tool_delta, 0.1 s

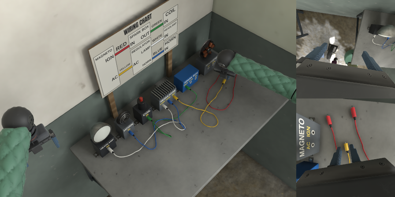R 347 1233 1094, 15 94 30, 89 0 -45, 26. L -430 936 497, 0 100 0, 80 0 60, 110. Base. Camera 1288, -4 79 61, 100 6 0

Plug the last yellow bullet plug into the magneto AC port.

R495500513500500500500 L500500500 B500500500
